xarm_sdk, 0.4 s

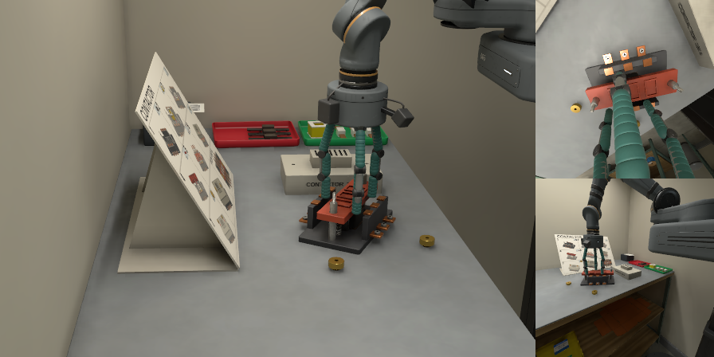R 461 223 920, 0 0 -100, -1 -100 0, 80. Base. Camera 722 1446 1427, -9 -93 -36, -100 9 1
arm.set_servo_cartesian([461.0, 223.4, 919.8, -179.8, -0.1, -0.5])
arm.set_gripper_position(532)
base.move(0.0, 0.0, 0.0)

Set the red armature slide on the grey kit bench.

arm.set_servo_cartesian([461.2, 223.6, 917.6, -179.7, -0.2, -0.5])
